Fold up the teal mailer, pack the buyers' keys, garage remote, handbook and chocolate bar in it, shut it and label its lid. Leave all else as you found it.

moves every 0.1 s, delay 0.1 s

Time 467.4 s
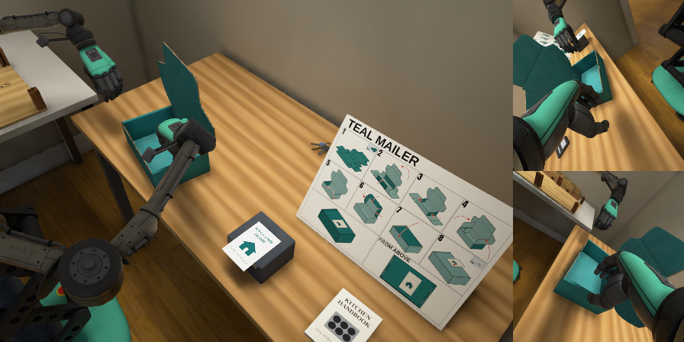C547 R446677430486597521448475581039t515519625i522572626m504572625r487573622l473576609e433647329 L384679498501600498432502573038t515479624i521427625m504427625r487427622l472425609e288636506

R508494449488499492500
R506495460490499494500
R504496473493499496500
R502498486496500498500
hold
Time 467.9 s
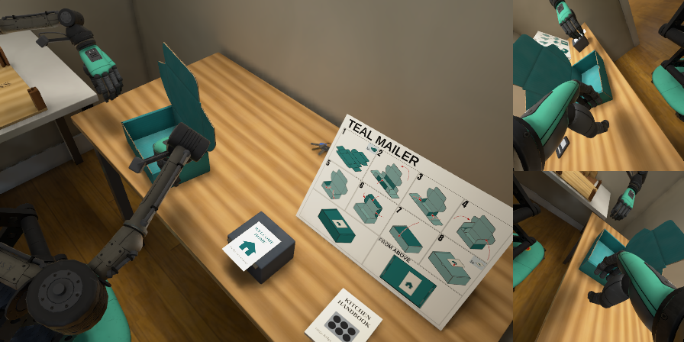C547 R449674409497600505445494584037t515520625i522572626m504572625r487573622l473576609e431641316 L384679498501600498432502573038t515479624i521427625m504427625r487427622l472425609e288636506

hold
hold
R494500498500503500500
R487500495501507500500
R476500491501513500500
R467500488502518501500
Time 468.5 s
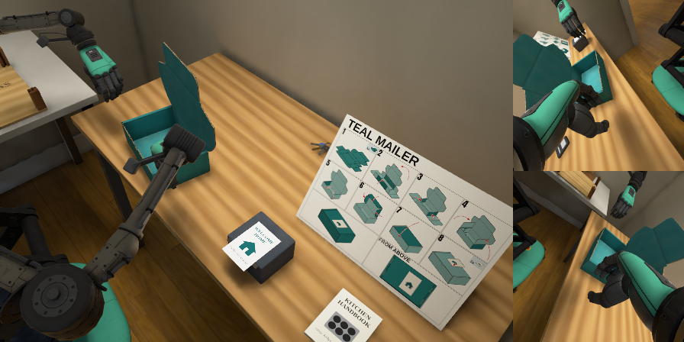C547 R446674407497600505451494587037t515520625i522572626m504572625r487573622l473576609e428639309 L384679498501600498432502573038t515479624i521427625m504427625r487427622l472425609e288636506

R461501486502520501500
R461501486502520501500
R469501489502515501500
R479501493501510501500
R490501497500505501500
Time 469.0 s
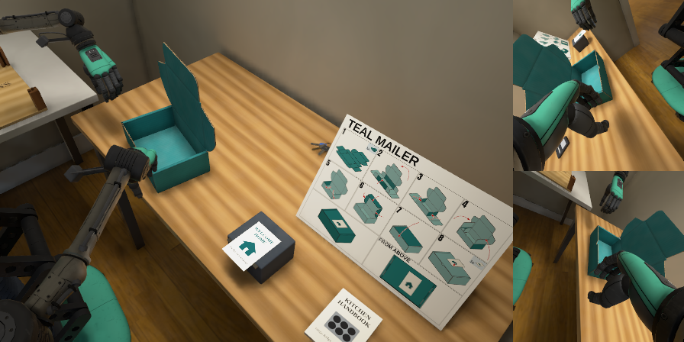C547 R430675402499600508479492597037t515520625i522572626m504572625r487573622l473576609e418632294 L384679498501600498432502573038t515479624i521427625m504427625r487427622l472425609e288636506

hold
hold
hold
hold
B500498502
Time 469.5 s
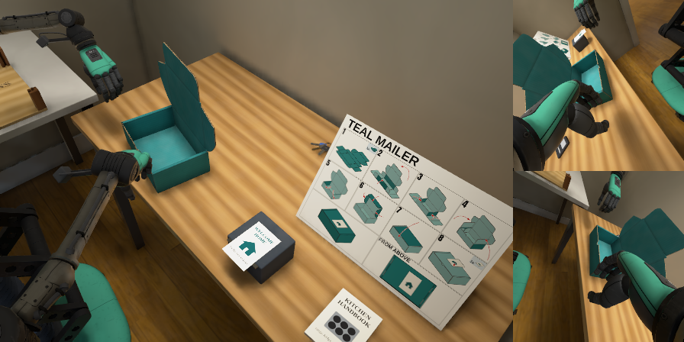C547 R427675401498600508483492598037t515520625i522572626m504572625r487573622l473576609e416630292 L384679498501600498432502573038t515479624i521427625m504427625r487427622l472425609e288636506

B500493508
B499485516
B499477525
L501499498501500500500 B499469534
B500462542
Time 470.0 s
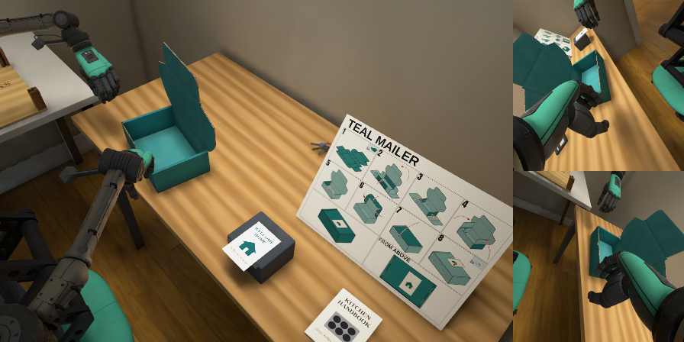C547 R430675401498600508476492597037t515520625i522572626m504572625r487573622l473576609e427630292 L381679495501600498427502568038t515479624i521427625m504427625r487427622l472425609e285636496

B500455549
B500450555
B500445561
B501441565
B501437568
